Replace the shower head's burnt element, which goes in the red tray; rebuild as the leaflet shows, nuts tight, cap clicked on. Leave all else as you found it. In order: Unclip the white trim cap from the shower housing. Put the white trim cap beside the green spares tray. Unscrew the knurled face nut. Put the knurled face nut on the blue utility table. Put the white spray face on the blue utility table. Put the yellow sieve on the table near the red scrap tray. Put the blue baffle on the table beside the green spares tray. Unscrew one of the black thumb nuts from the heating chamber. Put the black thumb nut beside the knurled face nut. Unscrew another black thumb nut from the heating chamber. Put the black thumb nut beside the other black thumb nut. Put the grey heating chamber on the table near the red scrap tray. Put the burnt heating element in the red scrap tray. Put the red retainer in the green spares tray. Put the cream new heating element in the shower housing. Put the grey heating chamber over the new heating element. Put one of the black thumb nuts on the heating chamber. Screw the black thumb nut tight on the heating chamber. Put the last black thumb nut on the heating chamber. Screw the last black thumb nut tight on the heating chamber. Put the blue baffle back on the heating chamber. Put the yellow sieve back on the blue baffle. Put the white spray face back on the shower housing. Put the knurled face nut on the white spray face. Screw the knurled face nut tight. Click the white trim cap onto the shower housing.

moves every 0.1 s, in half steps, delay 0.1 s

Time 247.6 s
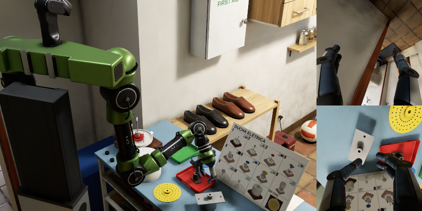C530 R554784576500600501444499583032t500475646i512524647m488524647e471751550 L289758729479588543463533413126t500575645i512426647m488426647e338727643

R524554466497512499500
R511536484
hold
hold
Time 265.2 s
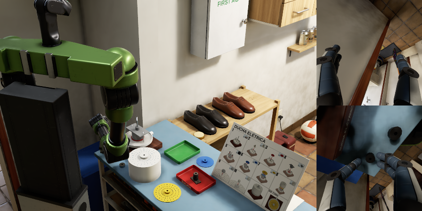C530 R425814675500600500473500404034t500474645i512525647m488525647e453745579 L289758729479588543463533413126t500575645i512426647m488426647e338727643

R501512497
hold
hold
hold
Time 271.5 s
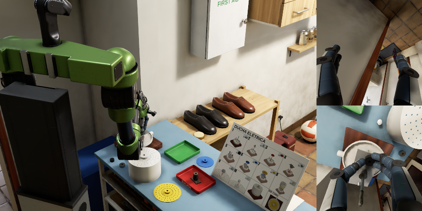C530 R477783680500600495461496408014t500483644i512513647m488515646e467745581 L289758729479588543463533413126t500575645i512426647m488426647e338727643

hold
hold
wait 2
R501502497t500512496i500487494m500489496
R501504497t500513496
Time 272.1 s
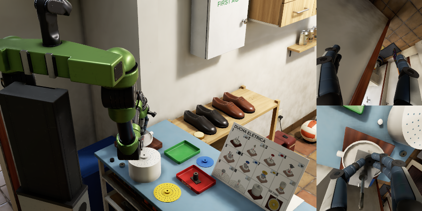C530 R477784680500600496461496408014t500483644i512513647m488515646e467745581 L289758729479588543463533413126t500575645i512426647m488426647e338727643

R501508497t500513495i500486494
R502506496500502500500i500487495m500489496
R502502499506514499500
R502498499511532498500
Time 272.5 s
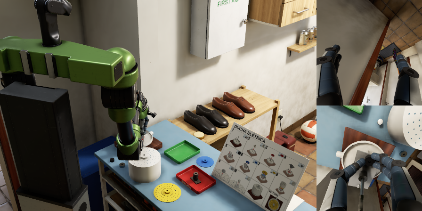C530 R477785680500600495461496408013t500483644i512513646m488514646e467745581 L289758729479588543463533413126t500575645i512426647m488426647e338727643

R502498496509568499500
R502500496507604500500
R503500498504632500500
R503498498502646499500
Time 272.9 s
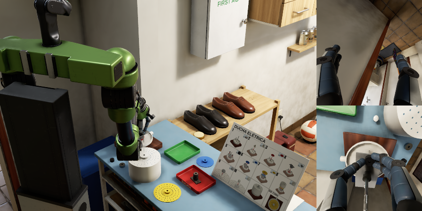C530 R477785680500600499437499423013t500483644i512513646m488514646e466745581 L289758729479588543463533413126t500575645i512426647m488426647e338727643

R503498498501652497500
R503498498501644497500t500509497i500491496m500492497
R503498498501596497500t500503499i500497499m500497499
R503498498501534497500t500499500i500501500m500501500
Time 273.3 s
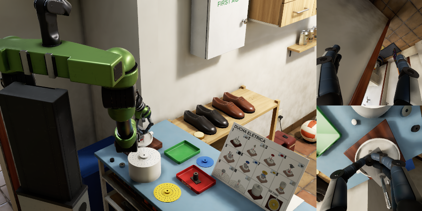C530 R477785680499600500400499490013t500483644i512513646m488514646e464740592 L289758729479588543463533413126t500575645i512426647m488426647e338727643

R503500498499460498500t500498500i500502500m500502500
R503500501500404500500t500496500i500503500m500503500
R502500499498370501500t500496500i500503500m500504500
R502498499500354500500t500494500i500507499m500506500
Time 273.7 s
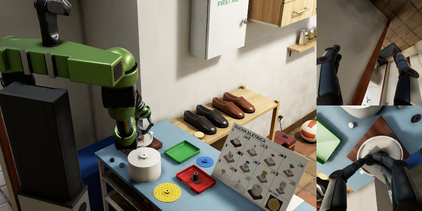C530 R477785680500600500401500490019t500481645i512516647m488517646e464740592 L289758729479588543463533413126t500575645i512426647m488426647e338727643

R502498499502350499500t500497500i500507499m500505500
R502498499503354498500t500503501i500497500m500496500
R502498499503384498500t500503501i500496501m500496501
R500496500504422500500t500503501i500496501
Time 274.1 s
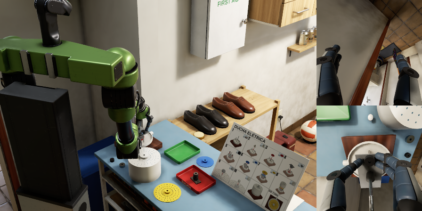C530 R477785680500600498436499423028t500477645i512522646m488521646e466745582 L289758729479588543463533413126t500575645i512426647m488426647e338727643

R503496501504478500500t500505500i500496500m500496500
R502498499503526501500t500504499i500497499m500497499
R502498496501576502500t500508497i500493498m500494498
R502498496500612500500t500512495i500489496m500489496
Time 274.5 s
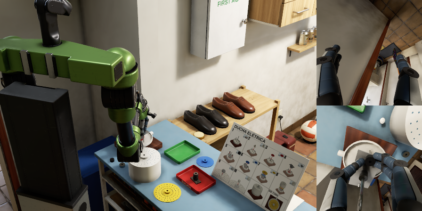C530 R477785680500600500459500409019t500482646i512517647m488517647e467746579 L289758729479588543463533413126t500575645i512426647m488426647e338727643

R502498496500636500500t500515494i500488496m500487495
R502498496502648499500i500490496
R502498496501652497500i500490496m500487495
R502496496501646497500
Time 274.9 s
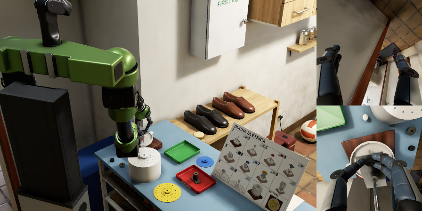C530 R477785680499600500412499452015t500483645i512514646m488516646e465743586 L289758729479588543463533413126t500575645i512426647m488426647e338727643

R503496498501608497500
hold
R503496498499528498500
hold
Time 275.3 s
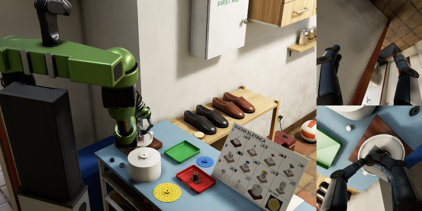C530 R477785680500600501401500514015t500483645i512514646m488516646e464738595 L289758729479588543463533413126t500575645i512426647m488426647e338727643

hold
R503496498500500500500
R502496499500498500500t500510496i500492497m500490496
R502496499500488500500t500504499i500497499m500496499
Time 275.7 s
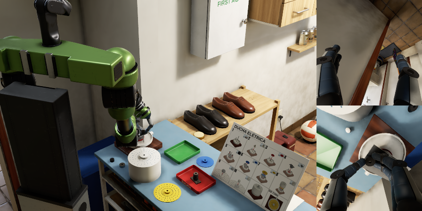C530 R477785680500600500402500518015t500483645i512515646m488516646e464738596 L289758729479588543463533413126t500575645i512426647m488426647e338727643

R502498499500470500500t500499500i500501500m500501500
R502498499500432500500t500498500i500502500m500502500
R502498499500396500500t500497500i500503500m500503500
R502498499500368500500t500496500i500503500m500504500
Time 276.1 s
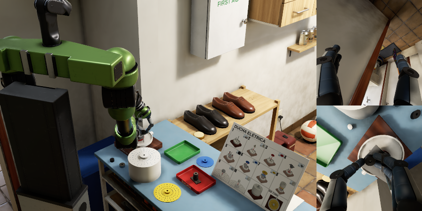C530 R478785680500600500400500498020t500481645i512518647m488518647e464739594 L289758729479588543463533413126t500575645i512426647m488426647e338727643

R502498499500354500500
R502498499502350499500t500499500i500503500m500503500
R502498499502354499500t500503501i500496500m500495500
R502498499504384500500i500495500
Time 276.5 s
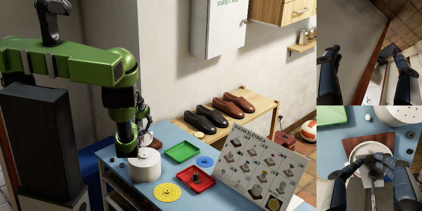C530 R477785680500600498430499429026t500478645i512520647m488522647e465744584 L289758729479588543463533413126t500575645i512426647m488426647e338727643

R502498499504424500500t500504500
R502498499504478500500i500498499m500498499
R502498499503526501500t500507497i500495498m500495498
R502498496501576502500t500511496i500492497m500491497
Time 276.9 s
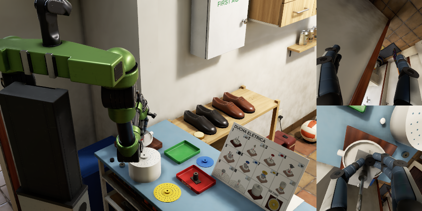C530 R477785680501600500462500408018t500482645i512516647m488517647e467746579 L289758729479588543463533413126t500575645i512426647m488426647e338727643

R502498496501614502500
R502498496500638500500
R502498496502648499500t500511496i500492497m500492497
R502498496501652497500t500512495i500491497m500491497
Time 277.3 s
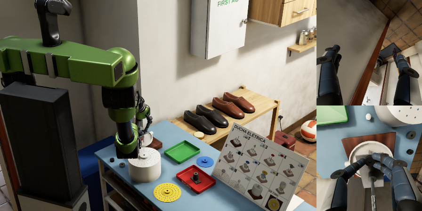C530 R477785680499600500418499443014t500484645i512515646m488515646e466744583 L289758729479588543463533413126t500575645i512426647m488426647e338727643

R502496496501644497500t500510496i500493497m500493497
R502496496499596498500t500503499i500498499m500497499
R502496499499534498500t500499500i500501500m500501500
R502498499499460498500t500497500i500502500m500502500
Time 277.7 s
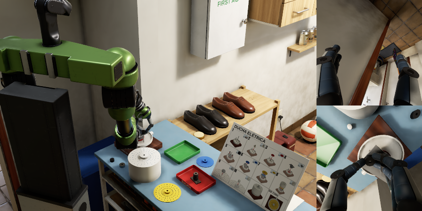C530 R478785680500600501400500508015t500484645i512515646m488516646e464739594 L289758729479588543463533413126t500575645i512426647m488426647e338727643

R502498499500406500500t500496500i500503500m500503500
R502498499500370500500t500496500i500504500m500504500
R501498497500356500500t500496500
R501498497501350497500t500498500i500503500m500503500
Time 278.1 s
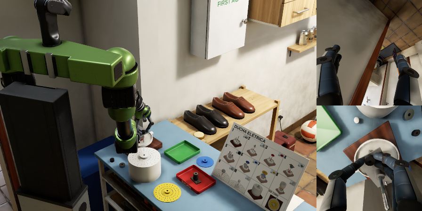C530 R477785680499600500407499463023t500479645i512519646m488519646e464742589 L289758729479588543463533413126t500575645i512426647m488426647e338727643

R502498499502354499500t500503501i500497501m500496501
R503498501503384498500t500503500m500496500
R503498501504424500500t500503500i500496500m500495500
R502498499504478500500t500501500i500499499m500499499
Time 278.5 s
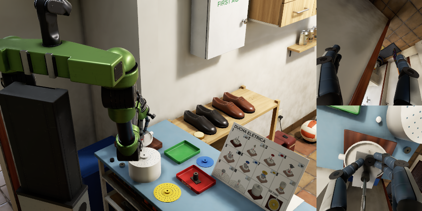C530 R477785680501600499456499410021t500480645i512518647m488518647e467746580 L289758729479588543463533413126t500575645i512426647m488426647e338727643

R501498497503526501500t500506498i500495498m500495498
R502498496501576502500t500511496i500491497m500490497
R502498496501612502500t500515494i500488496m500487496
R502498496500636500500
